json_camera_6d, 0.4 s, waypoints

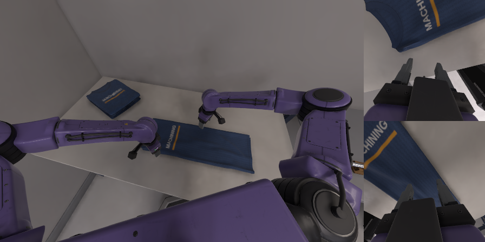R 134 8 731, 2 50 87, 65 -66 37, 62. L -142 140 624, -5 52 85, 68 64 -36, 59. Base. Head -14 54. Camera 1537, 0 -58 -81
{"right": {"position": [0.134, 0.008, 0.731], "rotation": [-0.759, -0.554, 0.342, 0.651, -0.665, 0.367], "gripper": 0.062}, "left": {"position": [-0.142, 0.140, 0.624], "rotation": [0.729, -0.563, 0.389, 0.683, 0.639, -0.355], "gripper": 0.059}, "base": [0.000, 0.000, 0.000], "head": [-0.251, 0.949]}

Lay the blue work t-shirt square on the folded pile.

{"right": {"position": [0.125, 0.007, 0.754], "rotation": [-0.493, -0.733, 0.469, 0.870, -0.431, 0.242], "gripper": 0.062}, "left": {"position": [-0.054, 0.136, 0.642], "rotation": [0.595, -0.664, 0.453, 0.803, 0.515, -0.299], "gripper": 0.063}, "base": [0.000, 0.000, 0.000], "head": [-0.248, 0.949]}
